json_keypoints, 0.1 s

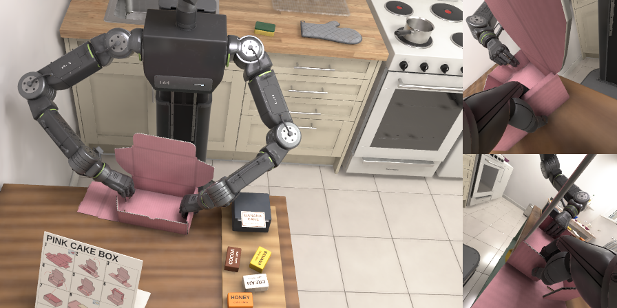R 391 -167 856, -6 19 -98, 23 96 17, 0, tips 13 34 104, 20 43 104, 5 43 106, -8 34 48, -18 34 44. L 439 54 834, -13 7 -99, 27 96 4, 5, tips 11 -32 104, 18 -50 104, 3 -49 103, -10 -49 101, -23 -48 92. Base. Camera 1424 27 2148, -69 9 -72, 2 99 10
{"right": {"points": [398.5, -189.9, 974.1, 388.9, -177.0, 854.8, 393.5, -157.8, 858.2], "thumb": [12.5, 33.7, 103.6], "index": [19.8, 43.0, 104.0], "middle": [5.1, 42.7, 105.5], "ring": [-8.0, 34.4, 48.0], "little": [-17.9, 33.7, 43.7]}, "left": {"points": [454.3, 45.8, 953.0, 442.3, 66.3, 834.7, 435.8, 42.5, 833.8], "thumb": [10.6, -32.2, 103.5], "index": [18.0, -49.8, 104.4], "middle": [3.4, -49.1, 103.1], "ring": [-10.2, -48.8, 101.0], "little": [-23.4, -48.0, 91.8]}, "base": [0.0, 0.0, 0.000]}

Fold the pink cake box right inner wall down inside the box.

{"right": {"points": [398.6, -189.5, 972.1, 388.8, -176.6, 852.8, 393.4, -157.4, 856.2], "thumb": [17.9, 68.7, 81.6], "index": [15.5, 27.5, 95.1], "middle": [3.1, 21.7, 90.5], "ring": [-9.0, 35.4, 47.0], "little": [-17.9, 34.7, 42.7]}, "left": {"points": [463.6, 44.8, 945.9, 441.4, 64.7, 829.2, 436.2, 45.4, 828.6], "thumb": [17.6, -66.2, 82.5], "index": [17.0, -33.8, 97.4], "middle": [3.4, -43.1, 101.1], "ring": [-10.1, -46.8, 101.0], "little": [-23.5, -48.0, 91.8]}, "base": [0.1, -0.1, 0.000]}
